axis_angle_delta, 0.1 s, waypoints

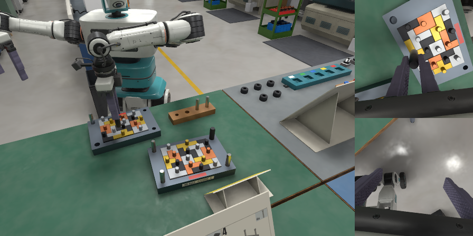R 360 -371 219, 0 -1 -100, -26 -97 1, 128. L 472 96 140, -1 0 -100, -97 -22 1, 19. Base. Camera 1079 416 638, -77 -12 -63, -14 99 -2

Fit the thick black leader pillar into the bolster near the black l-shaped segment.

right position: 0.0 0.0 0.0; rotation: 0.99 0.13 0.03 0.1
left position: 2.2 -2.7 -0.1; rotation: -0.20 -0.91 0.36 1.0; gripper: 0.0
